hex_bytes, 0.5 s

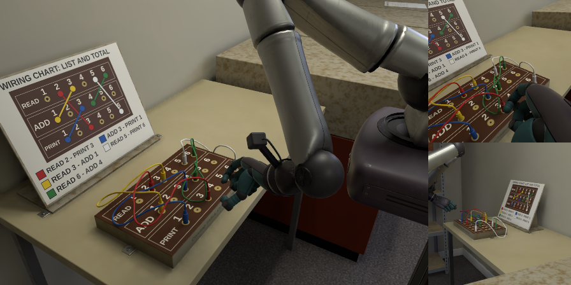R 14 465 559, -70 72 3, 3 0 100, 30, tips 16 16 107, 16 78 108, 6 44 74, -10 40 66, -21 39 60. Base. Camera 612, 0 52 85, 100 0 0

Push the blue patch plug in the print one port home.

83379A6F97FA849814AFB800800800800800800800800800800800800800800800800800800
